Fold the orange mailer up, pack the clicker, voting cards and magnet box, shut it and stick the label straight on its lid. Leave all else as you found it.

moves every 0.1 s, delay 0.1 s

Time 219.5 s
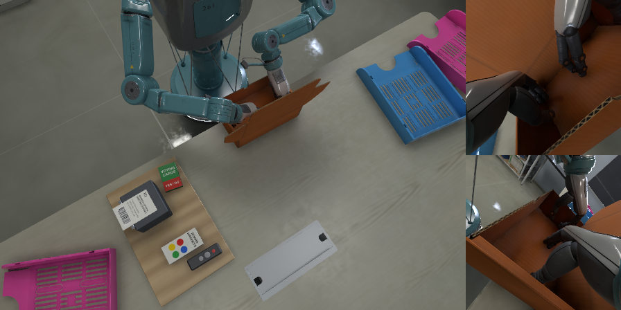C570 R515741370498600497587503550094t517494625i521605625m504601626e431705379 L547738392516599499453509588027t515474624i521433625m504431627e580704464

R488517494m501502502 Lm497488502
Rm502504502 Lm497491501
Rm502505501 L506500499m497494500
Rm502506501 Lm498495500
Rt497466482m501507501 Lm498496500
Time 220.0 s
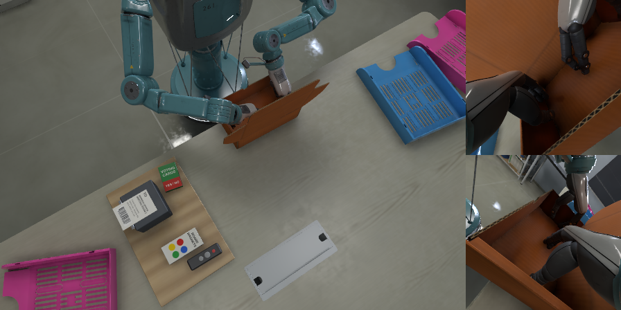C570 R514741369498600497587503550094t517493625i521605625m504601625e430705379 L548738392516599499453509588029t515474624i521433625m504426627e581704464

Rm501508501 Lm498498500
Rm501510501 Lm498499499
Rm501511501 Lm498500499
Rm501512500 Lm498501499
Rt496465482m501512500 Lm498502499
Rm501513499 Lm498503499
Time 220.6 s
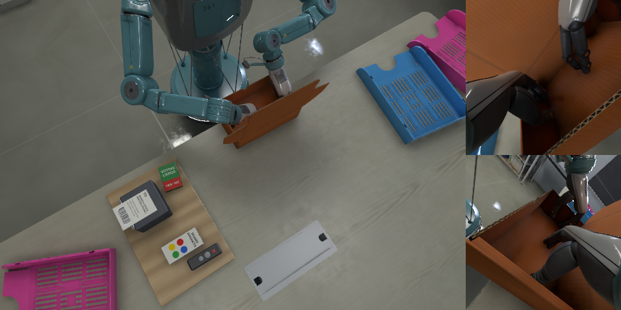C570 R514741369498600497587503550094t516494625i521605625m504602626e430705379 L548738392517599499453509588028t515474624i521433625m504428626e581704464

Rt496465481m501514499 Lm498504499
Rm501515499
Rt496464481m501516499 Lm498505498
Rm501517498 Lm498505498
Rm500518498 Lm498506498
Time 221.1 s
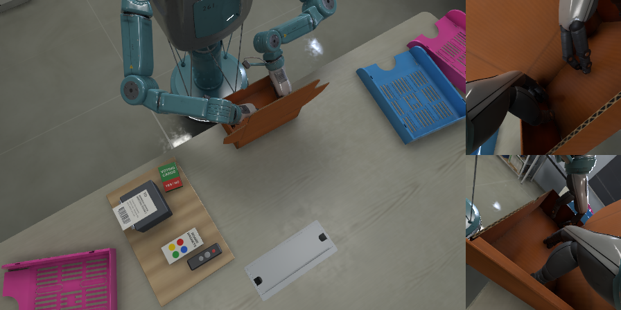C570 R514741369498600497587503550094t516495625i521605625m505604626e430705379 L548738391517599499453509588028t515474624i521433625m504429626e581704464

Rm500516497 Lm498506498
Lm498507498
L505502501
Rm500504500 L506504501m498506498
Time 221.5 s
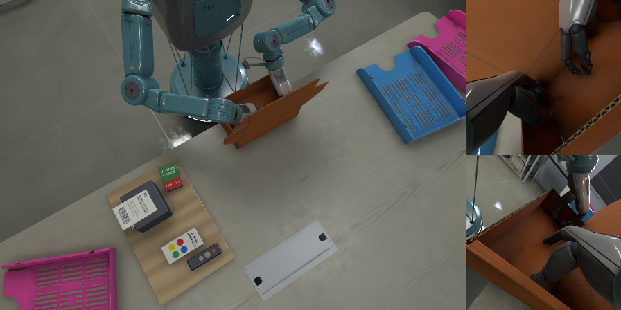C570 R514742369497600496586505550096t515493624i521605625m505617623e431705379 L548738391516599499453509588026t515474624i521433625m504432626e581704464

Rm499499501 L506505502m499505498
Rt498466482m499495502 L507507503
Rt499467482m499492503 L507508503502498499500
Ri501503499m500490503 L507508503
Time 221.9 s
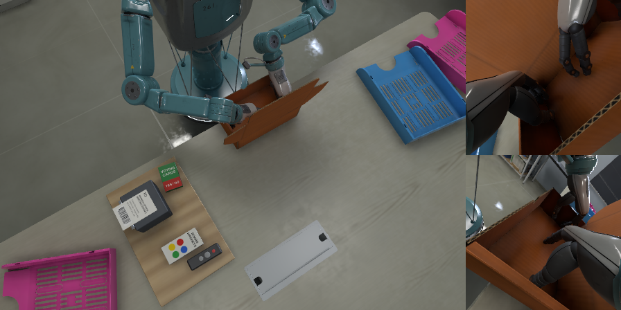C570 R514742370496600496586505551096t514492624i521604625m504619622e431705379 L548739391517599498453510588025t515474624i521433625m504434624e581704465

Rt499468483m500487504 Lm498502500
Rm500485504 Lm498501501
Rt500469483m500484504
Rm500481504 Lm498500502
R489514493m500479505 L507504502
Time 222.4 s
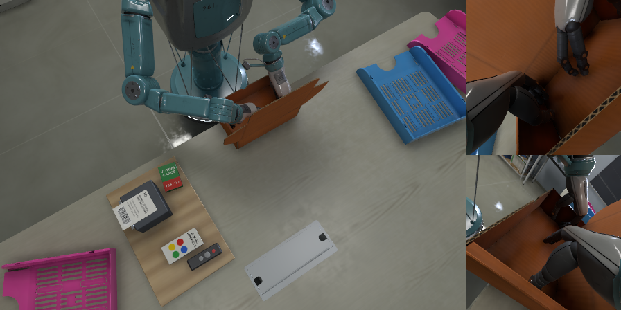C570 R515742370497600497586504551096t515489624i522607624m504617623e431705379 L548740391517599498453510588025t515474624i521433625m504435624e581704465

R490513494m500478505 L506504501m498499502
R492512495t500471484m500476505 L504504500m498498502
R493511496m500474504 L503503500
R494510497i500499500m500474504 L502502500m498496502e500497498
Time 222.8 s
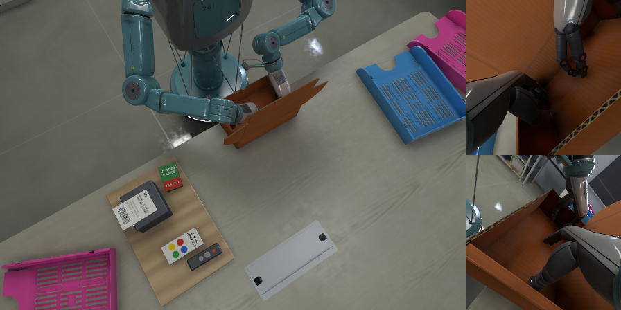C570 R515742370498600497586503551096t514485622i522607624m504613624e432705379 L548740391517598499453509588024t515474624i521433625m504436624e580704464

R494510497t501476486m500475503 L502502499
R494510497t501479488m500476503 L500500498m498496502
R493510496t501483490m500478503 L498494494500499500500m498495502
Rt501487492 L497484492498498502500m498495502
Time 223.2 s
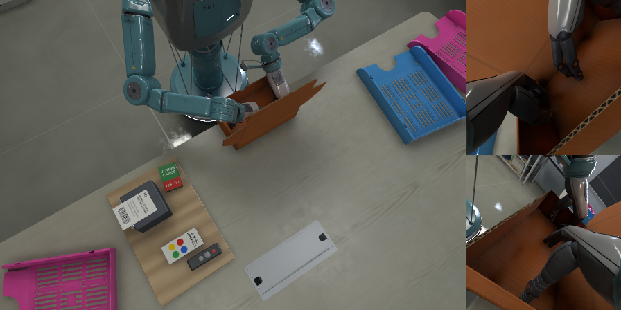C570 R516741371497600497586504551096t515475617i522606624m503604625e432705379 L546739390517599499453509588025t515474624i521433625m503434626e579703462

Rt501491494m501482503 L500467494496496505500m498495501
Rt500496497m501485503 L504458499494495507500
Rt500499499m501487502 L511459505493495507500m499498500e514489505
R494512498t500502500m501487502 L515469508495496505500m500500499
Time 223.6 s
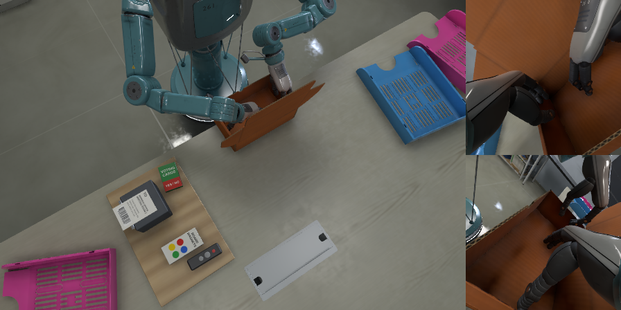C570 R516741370497600496586505551096t515473616i522606624m504602626e432705379 L546724389508599492448511585027t515474624i521433625m504430627e581700462

Rt502503501m501488502 L514483506497497502500
Rt500505502 Lm500502499
Rt502508505m500494502
Rt501510505m500497502 Lm501502500
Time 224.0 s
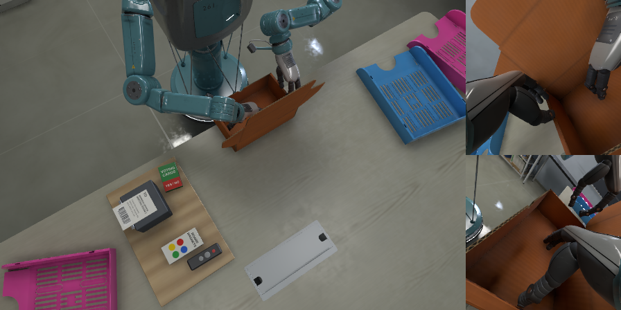C570 R515741370496600496586505551096t516479619i522606624m505597626e432704379 L549720391507599489446513583026t515474624i521433625m503431626e584699464

Rt501508504m500500502 L500500499m501501500
Rt498505502m500502502
Rm500503502
Rm500505502
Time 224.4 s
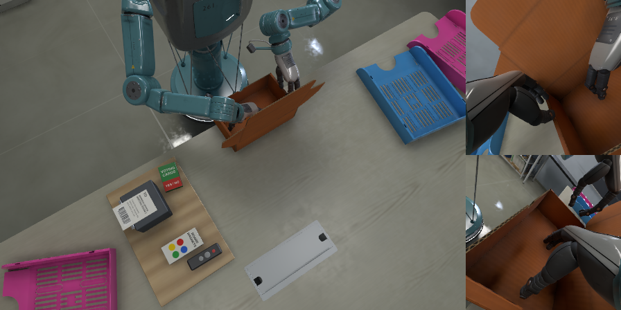C570 R515741370496600496586506551096t516487623i522606624m505598626e432704379 L549720391507599489445513583026t515474624i521433625m504432626e584699464

Rm499506501
Rm499508501
Rm499509501 L498502498501499500500
Rm499510500 L495504496501498500500
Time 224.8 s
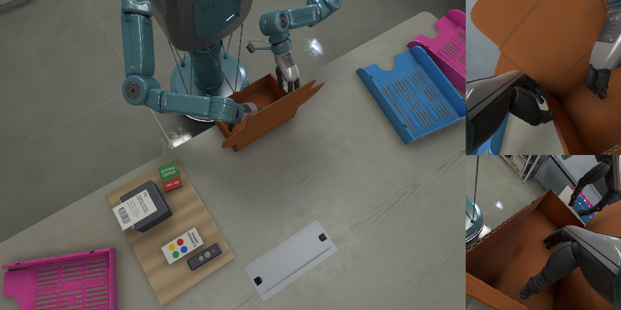C570 R515741369496600496586506550096t515487623i522606624m505599626e432704379 L549720390507599490445512583026t515474624i521433625m504432626e583699463

Rm499511500 L495506496500498500500
Rm499512500 L498507497
Rm498513499 L500509499
Rm498514499 L501512499
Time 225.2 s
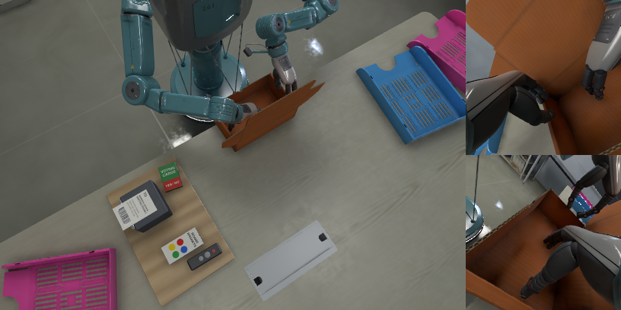C570 R514741369496600496586506550096t515487623i522606624m505600626e432704379 L547722390507599490444512582026t515474624i521433625m504432626e581700462

Rm498515499 L501513499
Rm498516498 L501516500
Rm498517498 L501517501
Rm498518498
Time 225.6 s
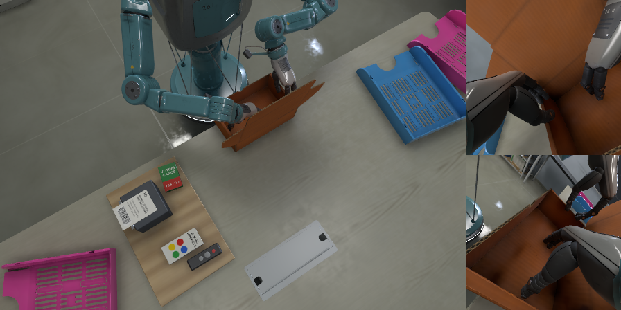C570 R514741369496600496586506550096t515487623i522606624m504602626e432704379 L547724389508599487444515581025t515474624i521433625m504434623e581701463

Rm498518498 Lm500498504
Rm498519497
hold
L500505501m500498505
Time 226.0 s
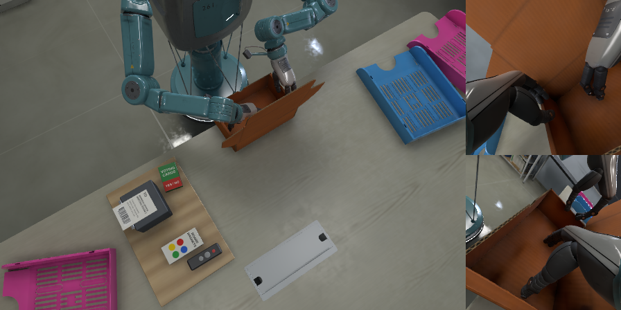C570 R514741369496600496586506550096t515487623i522606624m503613624e432704379 L547724389509599487444515581025t515474624i521433625m504434622e581701463

Rm500508499 L499492500m500497506
R503506500m500503500 L504485501502503502500e507490499
R506499498499499505500m500498501 L510482505500508501500m500499501
R512494497496497502500i499500500m500495502 L518487509500513501500m500501498
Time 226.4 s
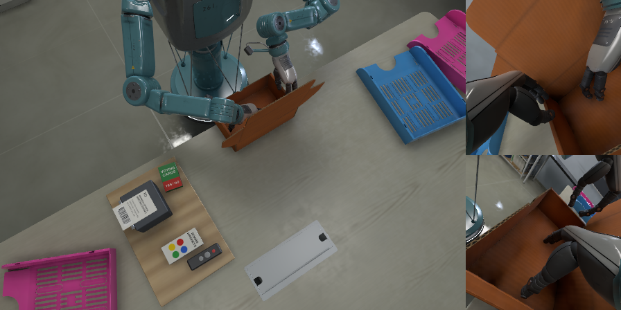C570 R515741369494600496586507551096t515487623i522606624m504619623e433704379 L549718390507599489448513584027t515474624i521433625m504431628e584698463

R519491497493495496500m499494502 L522493512500516501500m500502497
R523494497492493490500m500491501 L523496513500518500500m500501498
R525500497491492487500m501492501 L523497514500518500500
R524503491492493489500 L524497514500518500500
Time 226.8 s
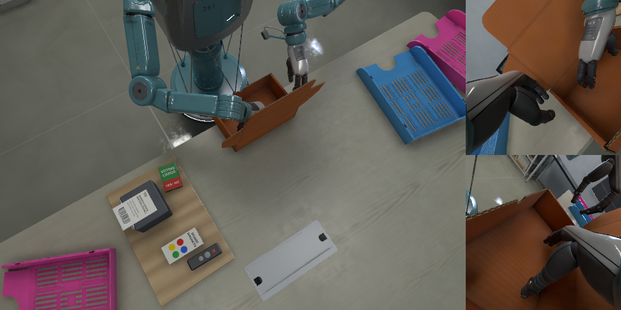C570 R525739367508599485581503558096t515488623i521606624m504609625e438704379 L558716396504599488471513595026t515474624i521433625m504433625e595696477

R522502483495496493500 L524497514499518500500
R520501476498498496500m500499500 L524497514499518500500
R519501473 L525497515500518500500
R519501471 L528496521501515500500e515483539
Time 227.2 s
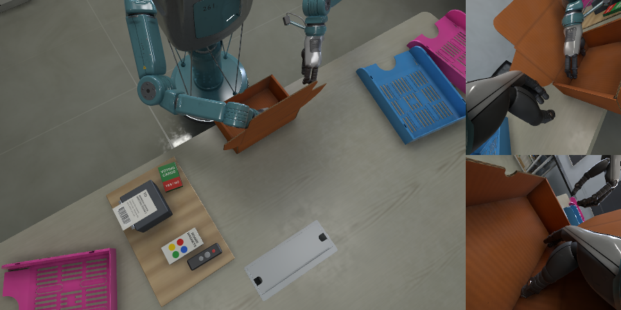C570 R534739358515597482579499562096t516488623i521606624m504607625e447702379 L569714402500599486498514599026t515474624i521433625m504433625e603691493

R519501471 L530496529502510500500
R519500471 L532495536502508500500
R518500470 L533496539503507500500
R512501479 L534496539503506500500
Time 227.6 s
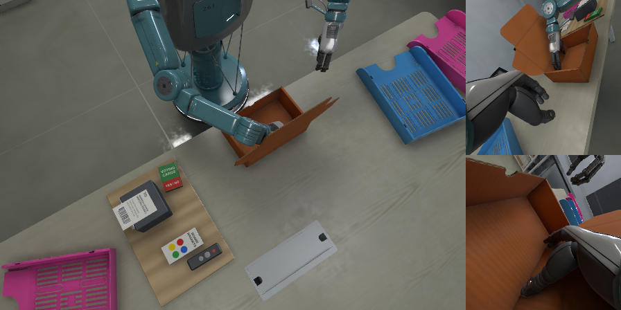C570 R543739345515597482578499562096t516488623i521606624m504607625e463693379 L582712417499599489512511599026t515474624i521433625m504433625e607683513

R505501492 L534496539503506499500
R500501498 L534496540503507499500
L534496540503507500500
L534496539503507500500
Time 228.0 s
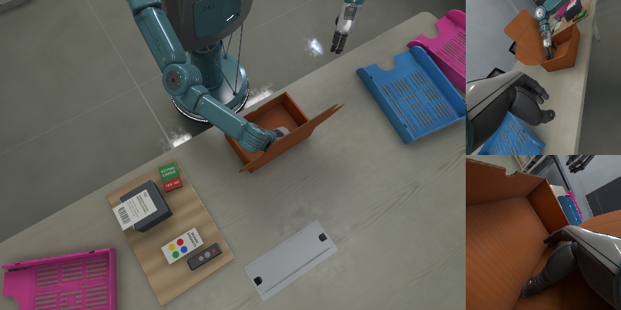C570 R544739343515597481578499562096t516488623i521606624m504607625e466690380 L597710434499600493521507597026t515474624i521433625m504433625e606674532

L534496539503507499500
L534496540503507499500
L534496540504507500500
L534496539504506500500
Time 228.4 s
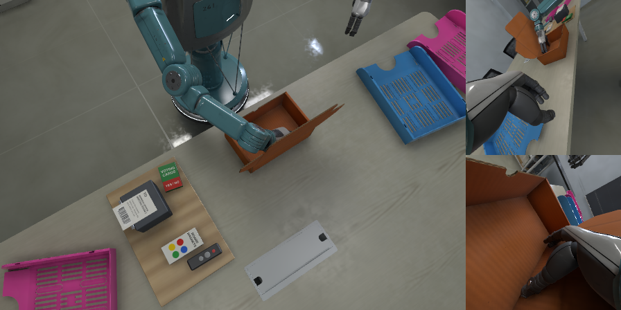C570 R544739343515597481579500562096t516488623i521606624m504607625e466690380 L612708452499600497531503595026t515474624i521433625m504433625e602664543

L533496539503506499500
L523497528502505499500
L509499512
hold
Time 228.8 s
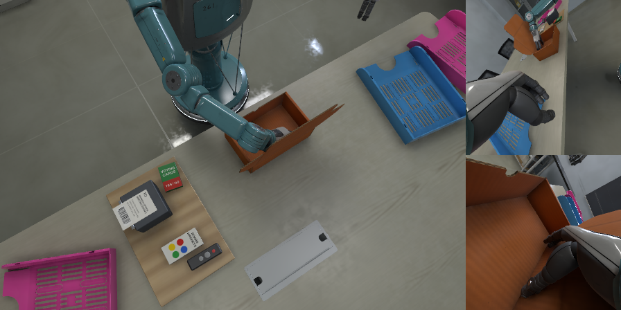C570 R544739343515597481579500562096t516488623i521606624m504607625e466690380 L621706464500600499537501593026t515474624i521433625m504433625e599660547

L500501499
hold
hold
hold
hold
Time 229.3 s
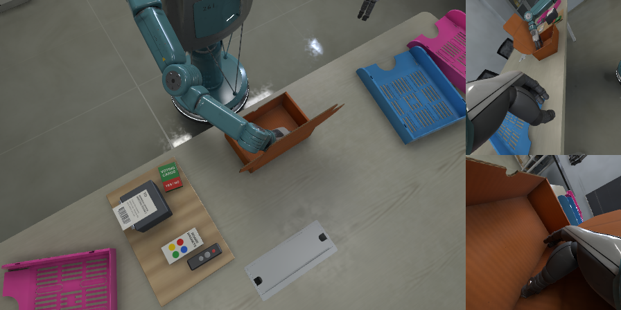C570 R544740343515597481579500562096t516488623i521606624m504607625e466690380 L621707463500600500537500593026t515474624i521433625m504433625e599660547

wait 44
R494483509t500507502i500494502m500497500
R488466519t500509502i500491502m500495500
R484457522t500507501m500495500e466502488
R484456519m500495500e473494488
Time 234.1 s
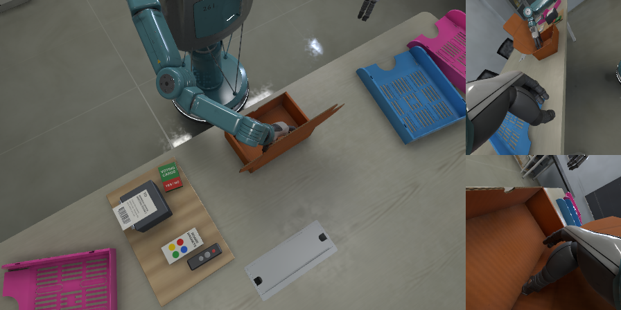C570 R541730348515597481579500562091t516495625i521599626m504603625e456692376 L621707463500600500537500593026t515474624i521433625m504433625e600661547

R476466509501501501500m500499500
R465480497503503502500t500513502i500492501m500495501
R455491488504504502500t499500500i500501500m500499500
R451497482504505502500t500507501i500497501m500497500
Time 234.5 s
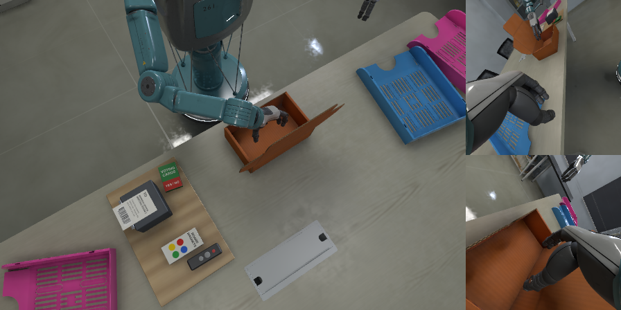C570 R528718350513598482581500559079t516502626i521593626m504598626e443691373 L621707463500600500537500593026t515474624i521433625m504433625e600661547

R450500481504505502500t500494499i500504499m500499500
R449500481504505502500
R449500481504505502500
R449500480504504503500
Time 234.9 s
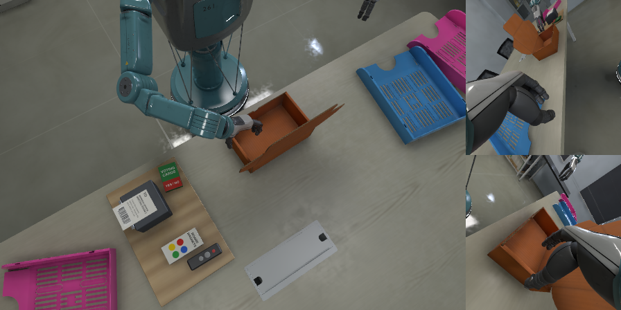C570 R506717342510599487585499553084t515498625i521597626m504597626e427691372 L621707463500600500537500593026t515474624i521433625m504433625e599661547

R450500480504504503500
R450500481504505502500
R449500481504505502500
R449500481503505503500
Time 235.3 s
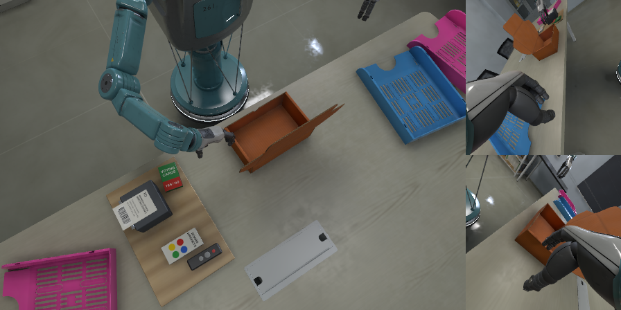C570 R484717334506600492588499547085t515497625i521597625m504597626e416689373 L621707463500600500537500593026t515474624i521433625m504433625e599661547

R450500481503505503500e480488502
R449500480504505502500e484487501
R449500480504505502500e489488500
R451500481503505503500e493488499
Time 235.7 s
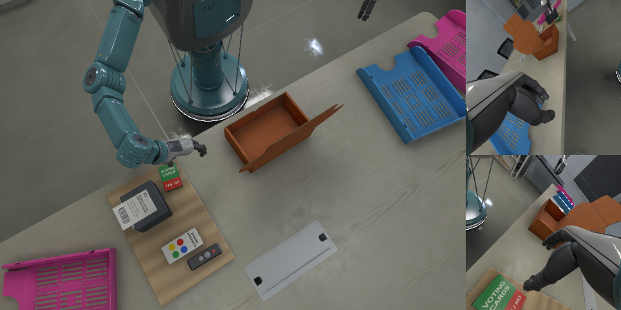C570 R462717325502600498592499540085t515497625i521597625m504597626e409684374 L621707464500600500537500593026t515474624i521433625m504433625e600661547

R467500488502503502500
R487500496
hold
hold
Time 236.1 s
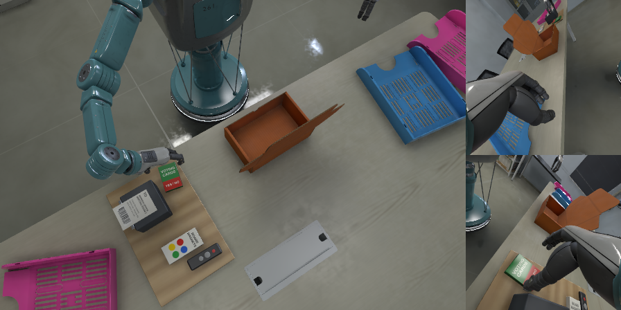C570 R450717321501600500593499537085t515497625i521597625m504597626e408682374 L621707463500600500537500593026t515474624i521433625m504433625e600661547

hold
R499519500500499500500i500499500m500499500
R498537500500498500500t500503500i500495500m500496500
R499544500
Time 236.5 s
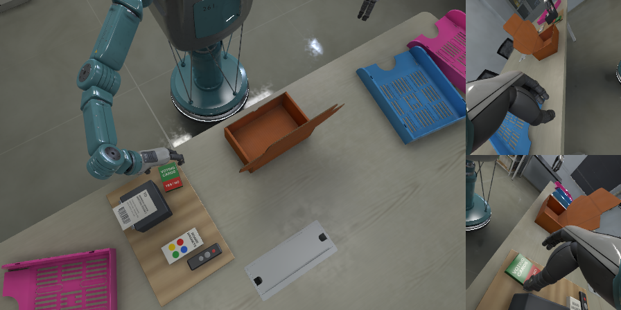C570 R450723321500600500593500538085t515497625i521596626m504597626e408684374 L621707464500600500537500593026t515474624i521433625m504433625e600661547

R500539500t500503500i500496500m500496500
R500531500t500503500i500496500m500496500
R500522500t500503500i500496500m500495500
R500512500i501496500m500495500
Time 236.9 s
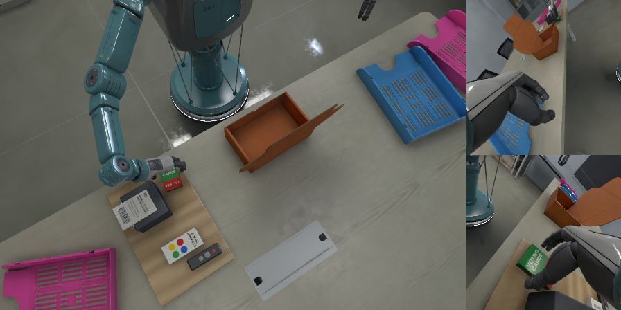C570 R450738321500600500592499538074t515501625i521590625m504591626e410689375 L621707463500600500537500593026t515474624i521433625m504433625e600661547

Rt500502500i501496500m500495500
R500500500t500503500i500495500m500495500
Ri500495500m500495500
Ri500495500m500495500
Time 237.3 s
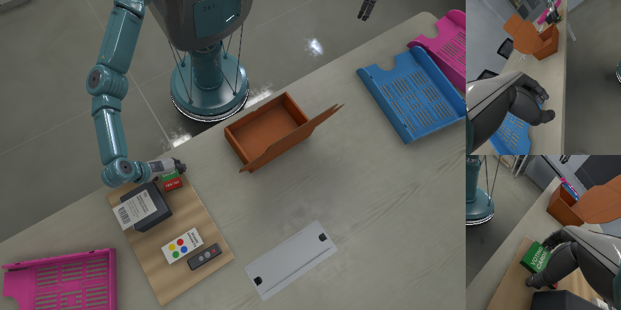C570 R450740321500600500592500539065t515504625i521585625m504585626e411690375 L621707463500600500537500593026t515474624i521433625m504433625e600661547

Rt500503500i500495500m500495500
Ri500495500m500494500
R500499500t500503500i500495500m500494500
R500499500500499500500t500498500i500499500m500499500
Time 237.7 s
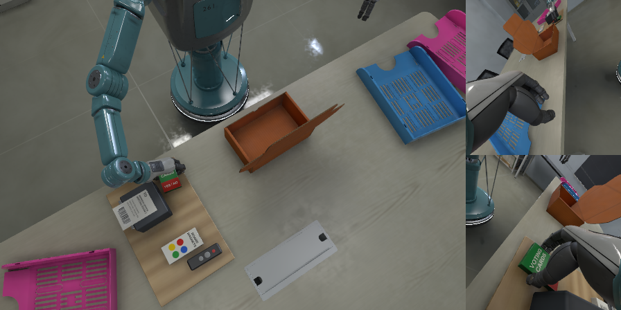C570 R450740321500600500592500538058t516506625i521579626m505579626e410690375 L621707463500600500537500593026t515474624i521433625m504433625e600661547

Rt500505500i500497500m500499499
Rt500513499i500494499m500497498
Rt500518499i500491499m500495499
Rt500515499m500495499
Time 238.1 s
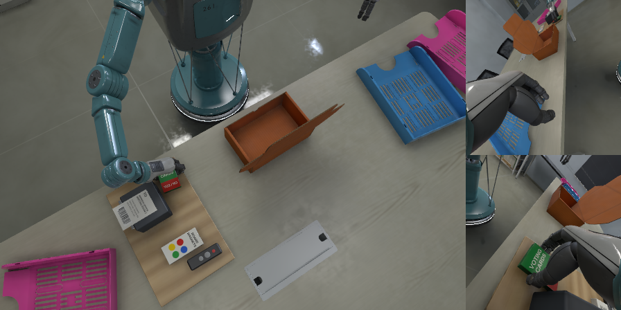C570 R450740321500600500592500539056t515507625i521578625m505578625e411690375 L621707463500600500537500593026t515474624i521433625m504433625e600661547

Rt501517499i499489499m500492499
R500497500
R500483500i499489498
R500467500
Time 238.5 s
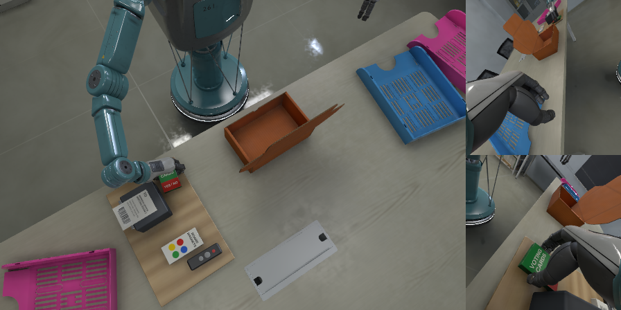C570 R450739321500600500592500539055t515508625i521577626m504578626e410689375 L621707463500600500537500593026t515474624i521433625m504433625e600661547

R502456501
R506455503
R518464509500499500500
R532478515500498500500e503497498
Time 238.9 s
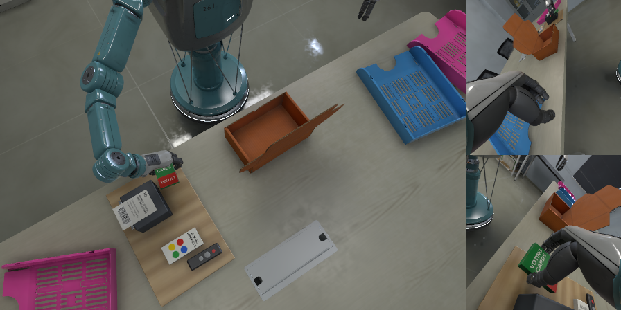C570 R452721322500600500592500539055t515507625i521577625m504577626e409684374 L621707463500600500537500593026t515474624i521433625m504433625e600661547

R543490519501497500500e508502498
R548495521500497500500
R550497523500497500500
R550497523500497499500
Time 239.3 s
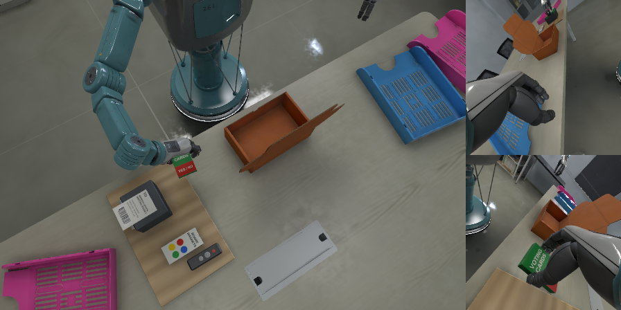C570 R470716331499600500590501543055t515507625i521577625m504577626e414686373 L621707463500600500537500593026t515474624i521433625m504433625e600661547

R549497523500497499500
R549497523500497500500
R550497522501497500500
R550498522501497499500
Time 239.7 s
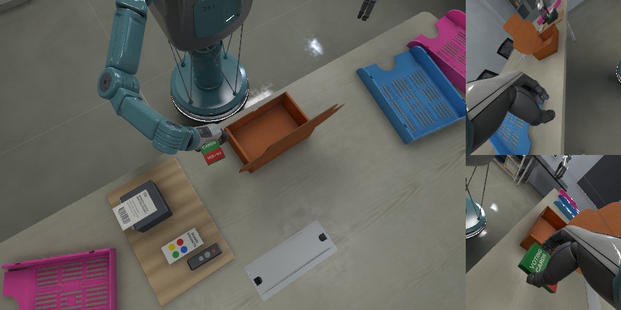C570 R492715341499600500588501547055t515507625i521577625m504577626e425688372 L621707463500600500537500593026t515474624i521433625m504433625e600661547

R550498523500497499500
R550497523500496500500
R549497523500496500500e536496500
R549497522500497499500e536494502
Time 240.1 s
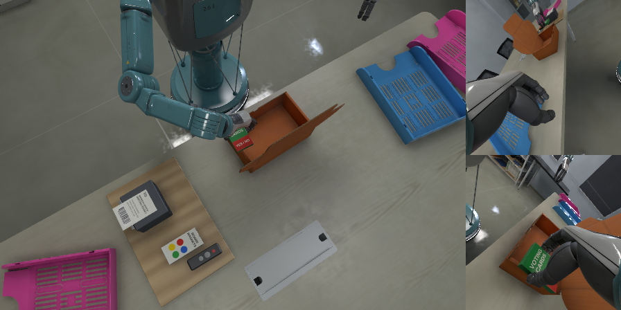C570 R513714351499600501586500552055t515507625i521577625m504577626e441688371 L621707463500600500537500593026t515474624i521433625m504433625e600661547

R549497522499498499500
R546497521499497500500
R529498513500498500500
R510499505
